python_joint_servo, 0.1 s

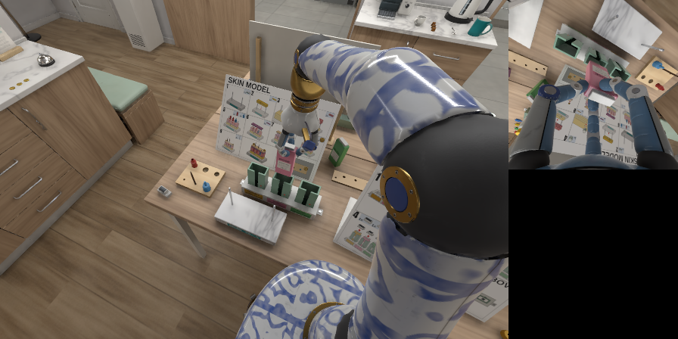R joints -51 14 -20 97 6 70 -58, 414 248 267, -1 2 -100, 4 100 2, 22, tips 0 -17 145, 17 10 146, -17 10 146. Torso joints 578. Base. Camera 7 181 732, 53 24 -81, 41 -91 0
arm.servo_j([-0.889, 0.248, -0.344, 1.687, 0.109, 1.216, -1.017])
arm.gripper.move(0.022)
arm.move_thumb(0.000, -0.017, 0.145)
arm.move_index(0.017, 0.010, 0.146)
arm.move_middle(-0.017, 0.010, 0.146)
torso.move(0.578)
base.move(0.000, 0.000, 0.000)

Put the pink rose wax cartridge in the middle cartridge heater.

arm.servo_j([-0.885, 0.251, -0.342, 1.700, 0.115, 1.198, -1.023])
arm.gripper.move(0.007)
arm.move_thumb(0.000, -0.004, 0.139)
arm.move_index(-0.003, 0.000, 0.135)
arm.move_middle(0.004, 0.000, 0.134)
